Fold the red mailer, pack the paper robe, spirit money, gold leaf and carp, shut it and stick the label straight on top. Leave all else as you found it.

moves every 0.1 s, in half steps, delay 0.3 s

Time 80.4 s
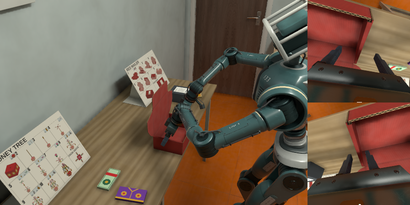C529 R532712609464592515461500408040e609633643 L509712551464592516461500408098e542660468

L433506389500492500500e520480423
L433506389500492500500e521482433
L435508390500492500500e523486441
L432508390499492502500e524486447
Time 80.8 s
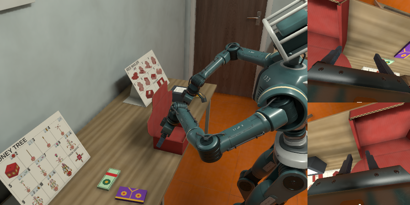C529 R533707609464592515461500408040e609632644 L498708531463592514465500406098e545655451

L432508390499494502500e520486458
L435506390500494500500e519490465
L435506390500492500500e512490475
L435506390499492502500e507490483
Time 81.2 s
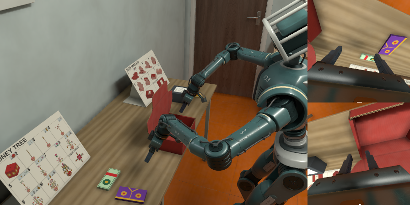C529 R533707609464592515461500408040e609632644 L483710507462592512470500404098e550652439

R500500500 L438506396499492502500
L463504437
L489502480
hold
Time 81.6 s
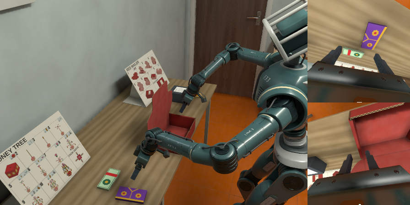C529 R533707609464592515461500408040e609632644 L468711483461592510475500403098e552650436

hold
hold
hold
L502500501
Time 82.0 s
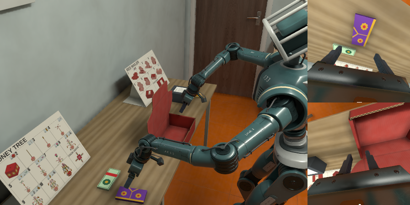C529 R533707609464592515461500408040e609632644 L465711477461592509477500403098e552650435

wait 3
L498532499
L496562500
L493574500
L496572500
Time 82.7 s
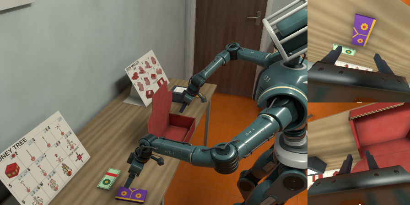C529 R533707609464592515461500408040e609632644 L465712477461591509477500403098e552651436

L498570499
L498564499
L500548500
L502528501
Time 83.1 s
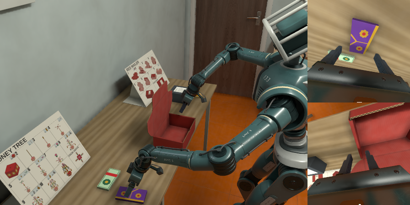C529 R533707609464592515461500408040e609632644 L464728477461592509477500403098e551658441

L500510500
L500504500
L500502500
hold
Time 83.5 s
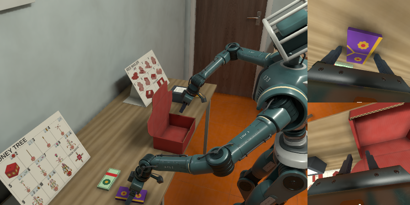C529 R533707609464592515461500408040e609632644 L464737477461592509477500403098e551661444

L500502500500500500495
hold
hold
L499502497500498500495
hold
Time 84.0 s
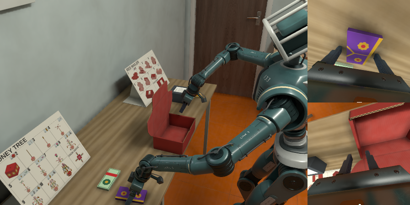C529 R533707609464592515461500408040e609632644 L464737478461591510477501403093e551661444

L500502500500500500495
L500502500
L500502500500500500495
hold
